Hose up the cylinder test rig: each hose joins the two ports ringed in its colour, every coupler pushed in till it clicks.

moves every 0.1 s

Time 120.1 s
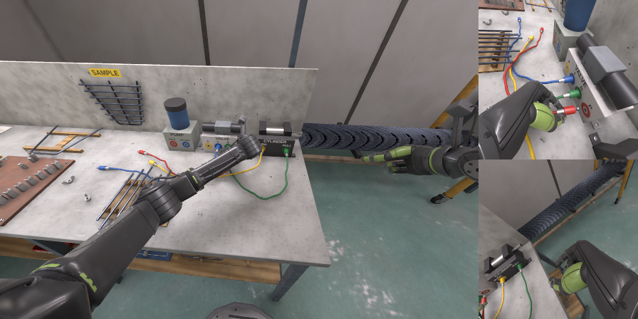C544 R595584347434560545572534560014t515526625i515567625m506543574r490540566l479539559e633563240 L496622395526575561596474492001t515465624i516442625m507455566r490458558l479459553e451589314

L508498504
hold
L499498499
hold
hold
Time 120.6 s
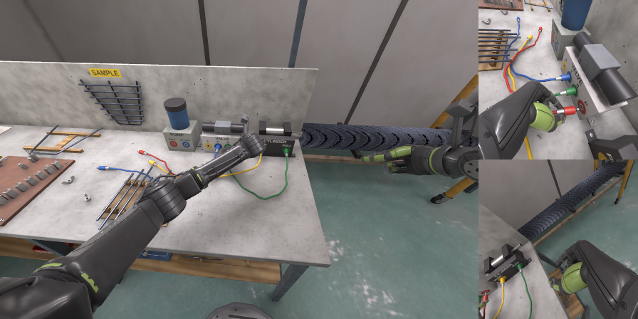C544 R594584347434560545572534560014t515526625i515567625m506543574r490540566l479539559e633563240 L498622396525575561596474492001t515465624i516442625m507455566r490458558l479459553e454588314

hold
L497499501
L495499503
L495499504
L498499504
L499498503
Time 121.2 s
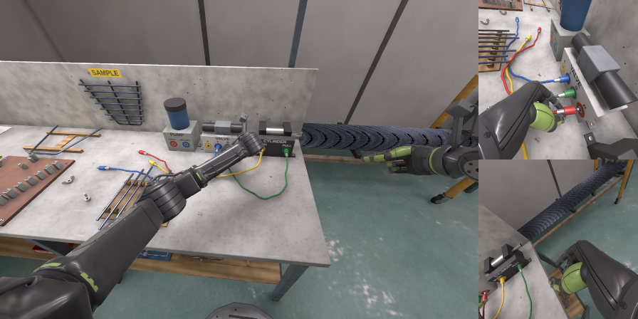C544 R594584347434560545572534560014t515526625i515567625m506543574r490540566l479539559e633563240 L497622397525575561596474492001t515465624i516442625m507455566r490458558l479459553e454587314

L500498502
hold
hold
hold
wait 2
L500499499
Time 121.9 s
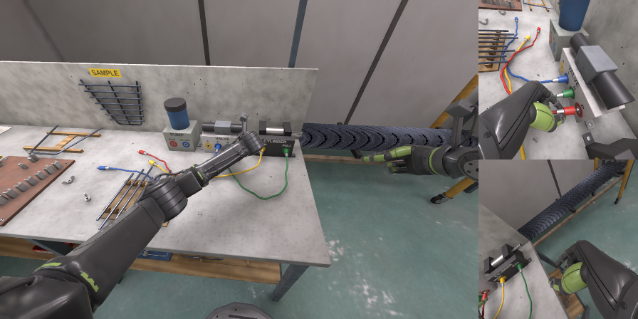C544 R594584347434560545572534560014t515526625i515567625m506543574r490540566l479539559e633563240 L497622398526575561596474492001t515465624i516442625m507455566r490458558l479459553e454587314

L502499499t503494499r500500501
L503499500
L503499500
L502499502i501507498
L500499503t502493498i501509497r500500499
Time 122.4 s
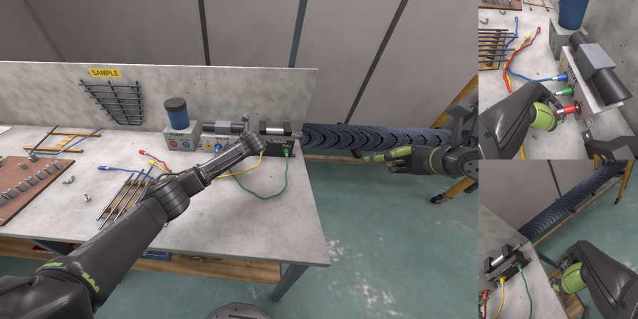C543 R595584348434560545572534560014t515526625i515567625m506543574r490540566l479539559e633563240 L498622399525575561596474492001t516464624i516441625m507455566r490458559l479459553e456586315

L500498504501499500500t502492498i501510497m500500499r500499498l500499499
L501498504500498500500t503490497i502511496m500500498
Lt504489497i502512496r500499498l500499499
Lt504489496i502514495m500500498l500500499
hold
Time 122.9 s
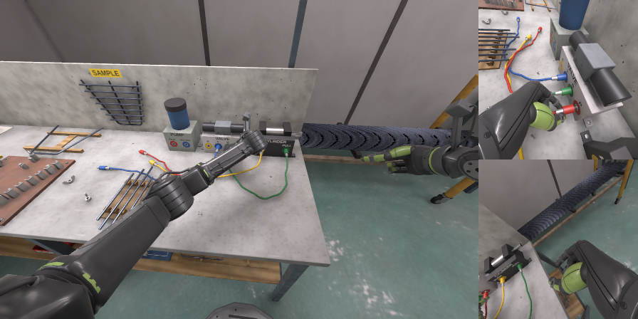C543 R595584348434560545572534560014t515526625i515567625m506543574r490540566l479539559e633563241 L499623399524576561596474494000t515463624i516441625m507455564r490457557l478458552e459585315

hold
hold
Lt505482494i504520492
Lt505477491i505525489
L500497503501500500500
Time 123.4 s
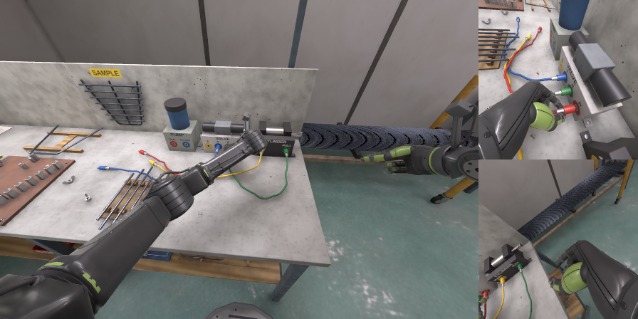C543 R595584348434560545572534560014t515526625i515567625m506543574r490540566l479539559e633563241 L499623400524575561596474494000t516462624i517441626m507455563r490457556l478458551e459585315

L501497503501499500500i503526488e506493503
L502497505500496500500e514487504
L504497508499494500500e522482502
L505496510499495500500e524480501
L505495512e522482501
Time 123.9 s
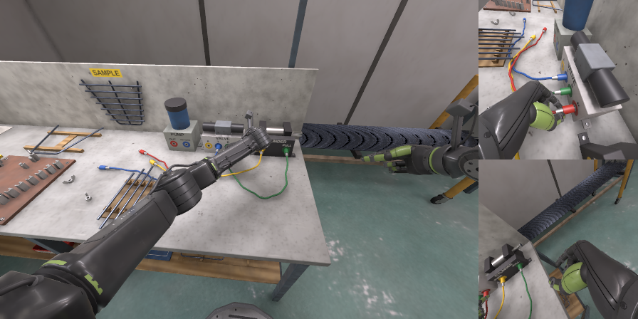C543 R595583348434560545572534560014t515526625i515567625m506543574r490540566l479539559e633563241 L500622401518577561597475502000t514462624i516441626m507455563r490457556l478458551e465579317

L506495514501499499500t503478490e520482499
L506496516e518483499
Le513489499
hold
hold
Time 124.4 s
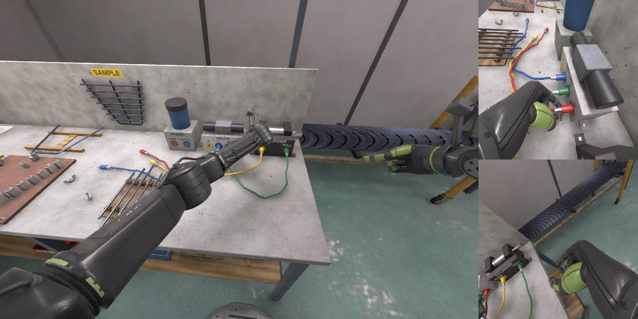C543 R595583348434560546572534560014t515526625i515567625m506543574r490540566l479539559e634563242 L501622404517578560597475505000t512458622i515437626m507455563r490457556l478458551e471575317

hold
L502497507503503499500
L500498504
L498499501503505499500
L496499497503507499500e473509504
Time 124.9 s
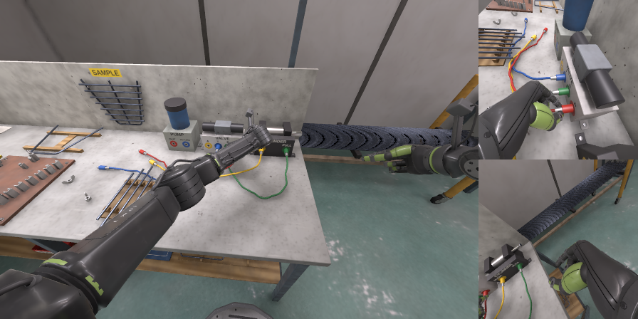C543 R595583348434560545572534560014t515526625i515567625m506543574r490540566l479539559e633563241 L500622402518577561597475503000t514458622i516438626m507455563r490457556l478458551e466578317

L495500497503508499500
L495499496502508499500
L496499497t502478490i503526489
L498499497501502500500
hold
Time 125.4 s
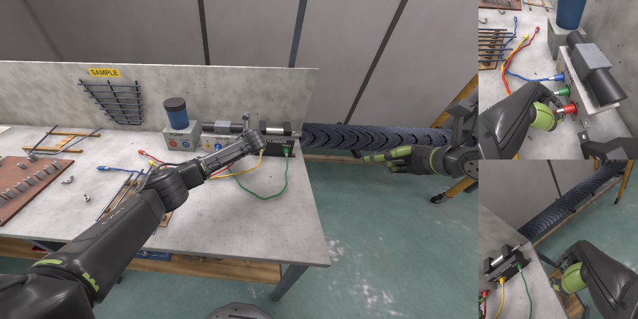C544 R595584347434560545572534560014t515526625i515567625m506543574r490540566l479539559e633563240 L499622400525575561596474493000t517461623i519441626m507455563r490457556l478458551e456581317

hold
R489503502501500498500 L498498499t499482493i500520492
R477509505502499495500 L498498500t500494498i500507498
R467514509503498493500 Lt500501500i500499500
R461517511504498492500 L498497497500501500500t501503500i501496500
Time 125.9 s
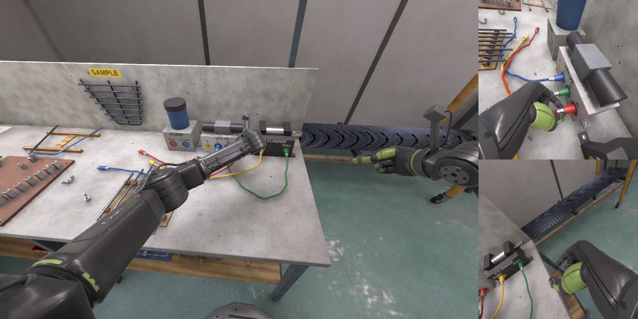C544 R587588350437563546573528562014t515526625i515567625m506543574r490540566l479539559e631569245 L499622400525575562596474492000t517463624i518440626m507455563r490457556l478458551e456581317

R458519512504499491500 L497490491501505499500t500504500i501495500
R457519513504499491500 L494482484501509498500t499510500i499492499m500501505r500502503l501502502
R456520513504498491500 L487474476502513497500i498495500m500502507r500501503l501502505
R456520512504498491500 L480469471502515496500i497497500m500502508r500502507l500501504
R458519511504498491500 L471470471502516496500m500500506l500501503
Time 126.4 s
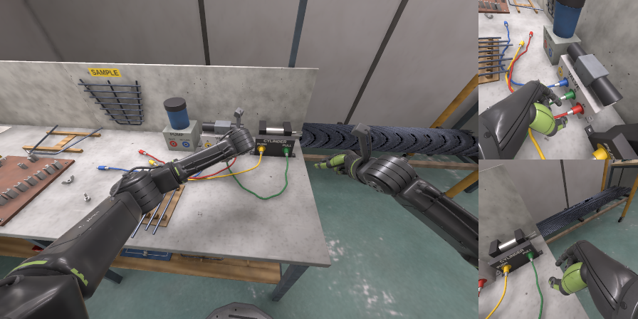C544 R565599357446569549575512566014t515526625i515567625m506543574r490540566l479539559e621585262 L494612391538572558592471475013t516473624i517432626m507457569r490459560l479460555e437583316

R461518510504499491500e474520526 L464474475502515496500t499501501m499499504r500500504l500500502e438496487
R469515508503499492500 L457478479502514497500m500500502r500500502e438493482
R477510506502499495500 L454481482501512497500i499501499m500500502r500500502l500500502e441492477
R488506503501499497500 L452481483501511497500e443490472
R496501500 L452481483502511498500l500500502e446487468
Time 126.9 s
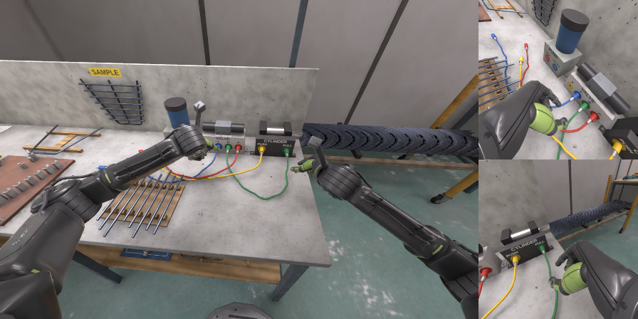C544 R552606361453572551574500567014t515526625i515567625m506543574r490540566l479539559e611593271 L473600380555567549582468452014t515474625i515433625m507457574r490459565l478461558e405580305

L452481482502511498500e449484464
L452482482501511497500r500501501l501500501e452481460
L452481483501510497500l501500501
L453482483501510498500
L454482484502510498500
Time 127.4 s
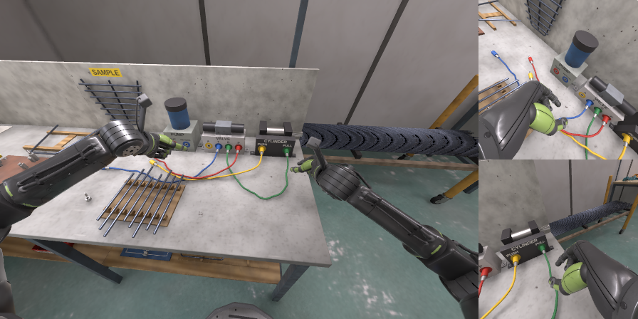C544 R552606362453572551574500568014t515526625i515567625m506543574r490540566l479539559e611593272 L448591370567563539570466437014t515474625i515433625m507457574r490460566l479461559e380569283

L456483484502510498500
L463485487501508498500
L473488490501506498500
L487493494
L496497498500501500500
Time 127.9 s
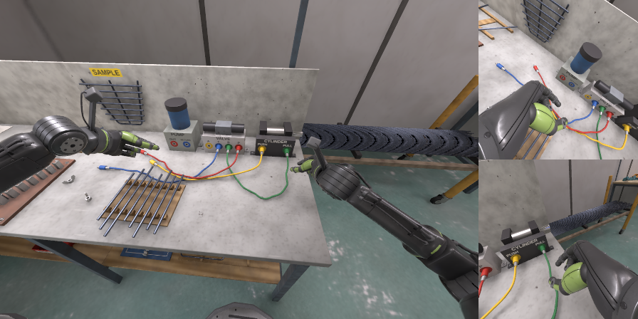C543 R552606362453572551574500567014t515526625i515567625m506543574r490540566l479539559e611593272 L431584365573560532560466427014t515474625i515433625m507457574r490460566l479461560e371558266

hold
hold
hold
hold
R502499499 L502498498
hold
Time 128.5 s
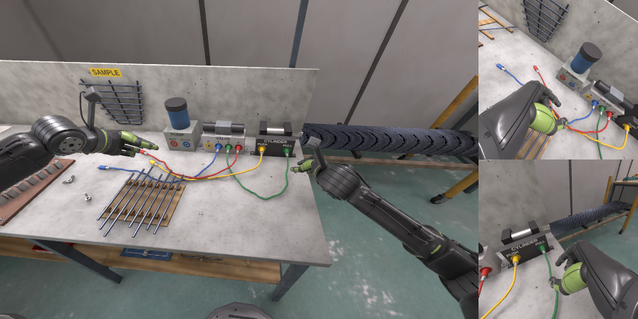C543 R552606362453572551574500568014t515526625i515567625m506543574r490540566l479539559e611593272 L431584364573560532560466427014t515474625i515433625m507457574r490460566l479461560e371558266

hold
hold
L501499499 B500502500
B500507500
B500513500
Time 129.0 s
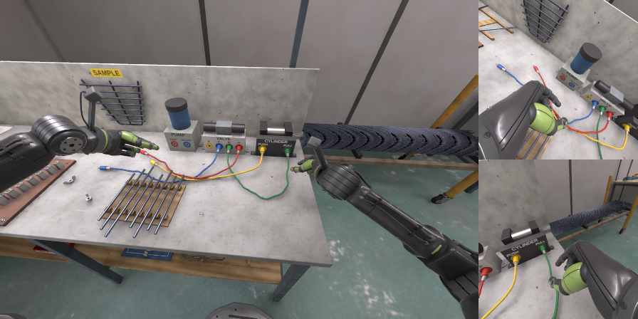C543 R552607362453572551574500568014t515526625i515567625m506543574r490540566l479539559e611593272 L431584365573561532560466427014t515474625i515433625m507457574r490460566l479461560e371558266

R498498499 B500520500
B500528500
B500535500
B500541499
B500546499
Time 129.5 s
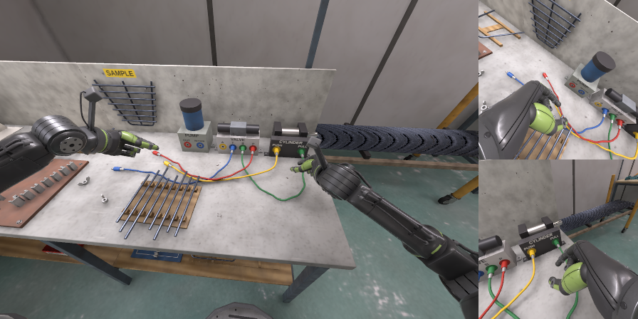C543 R552606362453572551574500568014t515526625i515567625m506543574r490540566l479539559e613593272 L431584365573561532560466427014t515474625i515433625m507457574r490460566l479461560e373558266

R500499499 B499551500
B499554500
B500558500
B500562499
B500564499
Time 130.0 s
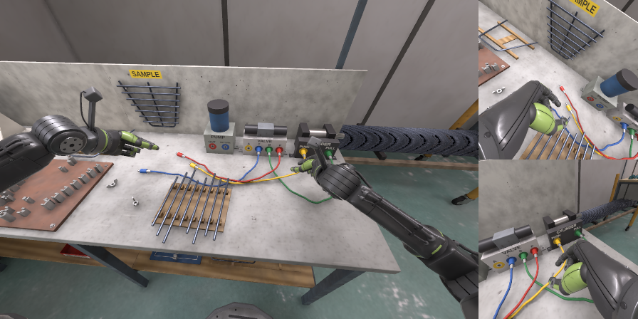C543 R552606362453572551574500567014t515526625i515567625m506543574r490540566l479539559e614593271 L431584365573561532560466427014t515474625i515433625m507457574r490460566l479461560e374558266

B500565499
B500564500
B499564500
B499562500
B500560500
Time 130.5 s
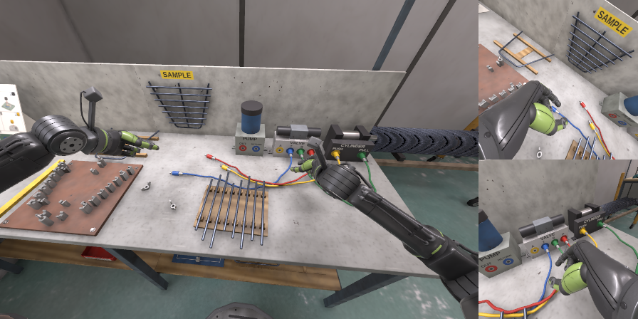C543 R552606362453572551574500567014t515526625i515567625m506543574r490540566l479539559e615593271 L432584364573560532559466427014t515474625i515433625m507457574r490460566l479461560e375558266

B500558500
B500555499
B500549499
B500545500
B499539500
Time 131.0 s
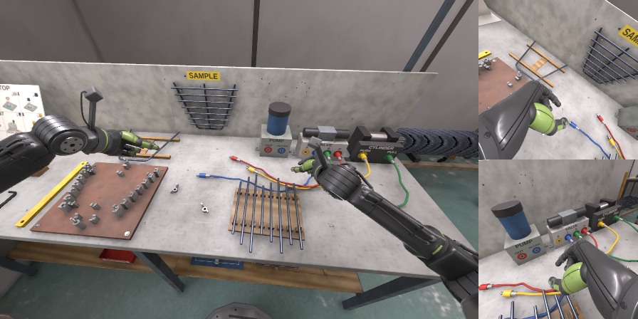C544 R553606362453572551574500567014t515526625i515567625m506543574r490540566l479539559e615593271 L432585364573560531559466427014t515474625i515433625m507457574r490460566l479461560e374558266

B499533500
B500527500
B500520500
B500513499
B500506500
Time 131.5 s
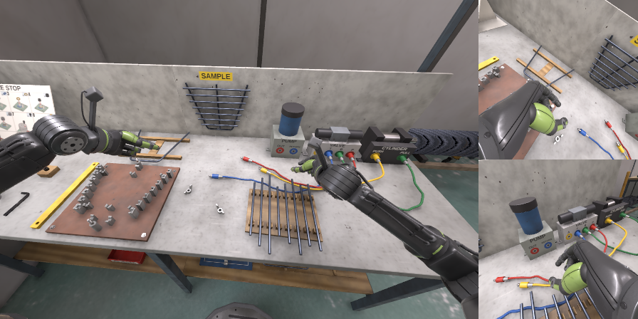C544 R553606362453572551574500567014t515526625i515567625m506543574r490540566l479539559e613593271 L432585364573560531559466427014t515474625i515433625m507457574r490460566l479461560e372558266

hold
hold
hold
hold
hold
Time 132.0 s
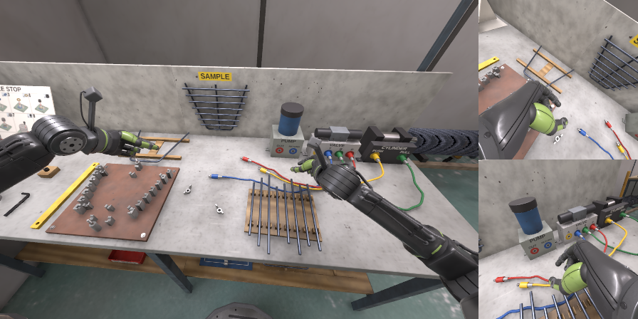C543 R552606362453572551574500568014t515526625i515567625m506543574r490540566l479539559e611593272 L432584365573560532560466427014t515474625i515433625m507457574r490460566l479461560e371558266

hold
hold
hold
R495505503499499499500
R487511509497499497500
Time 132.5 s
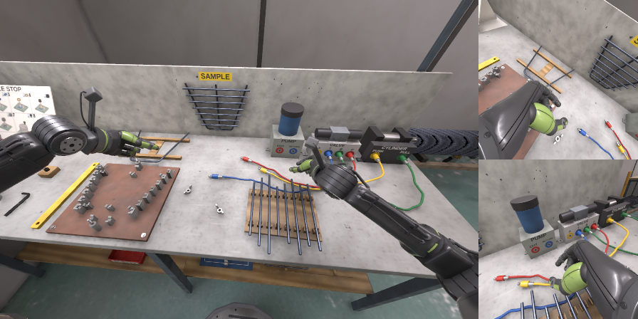C543 R550608363454573550573500568014t515526625i515567625m506543574r490540566l479539559e610593273 L432584365573560532560466427014t515474625i515433625m507457574r490460566l479461560e371558266

R480517514495499495500
R476520517494498495500
R475522517494498495500
R476521515495498495500
R481517512496498495500
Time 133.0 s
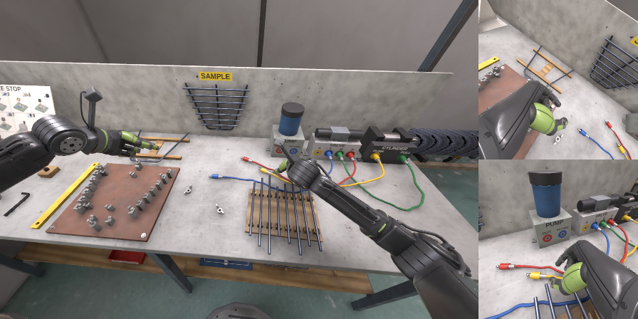C544 R538620371459582540571500571014t515526625i515567625m506543574r490540566l479539559e597597283 L432585364573560532560466427014t515474625i515433625m507457574r490460566l479461560e371558266

R487511509497499497500e485498513
R494505504499499498500
hold
R501499499500500500500
hold
hold
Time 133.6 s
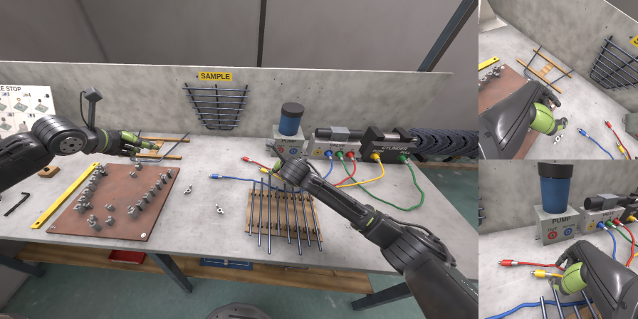C543 R536622374461584538570500571014t515526625i515567625m506543574r490540566l479539559e593596287 L432584364573560532560466427014t515474625i515433625m507457574r490460566l479461560e371558266

R495502504499507501500t500502500i500498500
R490507508498513502500t501506499i501494499m500500499r500500499l500500499
R490513506499512502500t500501500i500499500m500501500r499500500l500500501
R494517503500507501500r499500500
R499519500500503501500i499502500m500500501r500500501l500500501
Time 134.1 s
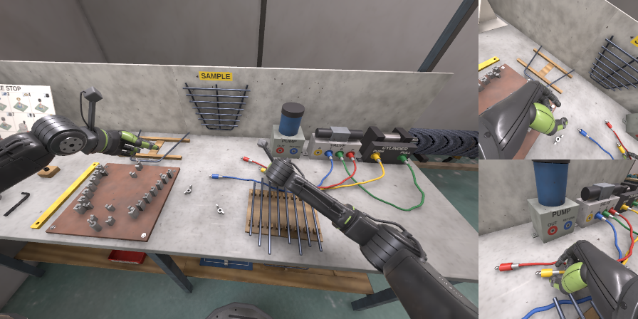C544 R532629377465584542580503559012t515528624i515566625m506544574r490540566l479539560e584599290 L432585364573560532560466427014t515474625i515433625m507457574r490460566l479461560e371558266

R501516499t500504500i500495500
R502509499t500505500i500495500
R501503500t500506500
R500503500499500500500t500505500i501494500
R499503500t500505500
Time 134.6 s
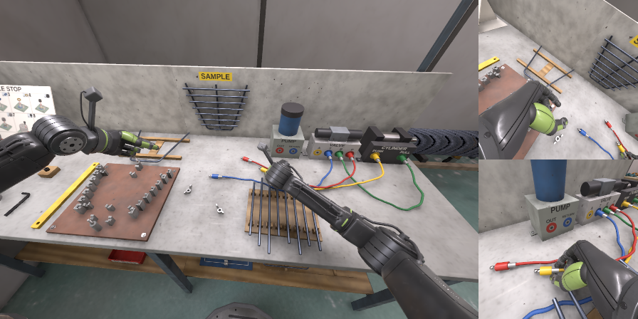C543 R533631378466583543581503559004t515534625i516561626m506543575r490540567l479539560e583601289 L432584365573560532560466427014t515474625i515433625m507457574r490460566l479461560e371558267

Rt500501500i501494500
Rt500504498i500496498m500500499r500500499l500500499
Rt500509497i501492497m500500497r500500497l500500497
Rt501514495i502488495l501500497
Rt501512496m500500497r500500497
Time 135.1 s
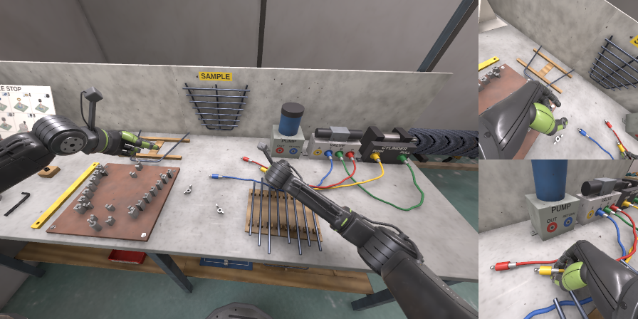C543 R532632378465583543581503559000t516536624i517558625m506544572r490540564l479539557e583601289 L432584365573560532560466427014t515474625i515433625m507457574r490460566l479461560e371558267

Rm500500497r500500497l501501497
Rm500500497r500500497
Rm500500497r500500497
R498502500m500500497r500500497l500500498
R491498506
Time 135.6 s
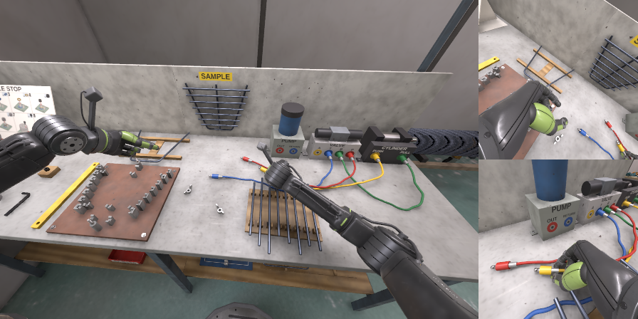C543 R532632378466584543581503559000t516536624i517558625m506544568r490540560l479540554e582601290 L432584365573560532560466427014t515474625i515433625m507457574r490460566l479461560e371558267

R481493513m500500497r500501497l500500498e481492515
R469486520e470487521
R464478521t501510497i500490496m500500497l500501498e463484522
R475466515503503504500t502508498i501491497r500501499e475485516
R494454509507506507500t503509497i501489496m500501498e494488509
